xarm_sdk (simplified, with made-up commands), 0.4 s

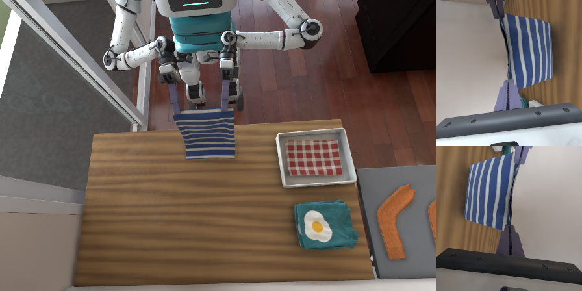R 532 -101 1067, 93 11 -35, 35 -1 94, 3. L 534 84 1068, 93 -13 -35, -35 0 -94, 3. Base. Camera 947 100 1899, -30 -5 -95, 4 100 -7
right.set_servo_cartesian([532.2, -101.0, 1067.4, 110.4, -2.5, 95.8])
right.set_gripper_position(19)
left.set_servo_cartesian([533.9, 84.5, 1068.2, -110.3, -2.4, -97.1])
left.set_gripper_position(19)
base.move(0.0, 0.0, 0.0)

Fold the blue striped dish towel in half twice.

right.set_servo_cartesian([536.7, -101.3, 1110.2, 112.9, -2.6, 95.8])
right.set_gripper_position(26)
left.set_servo_cartesian([537.7, 84.5, 1110.4, -112.9, -2.9, -97.0])
left.set_gripper_position(26)
base.move(0.2, 0.0, 0.0)
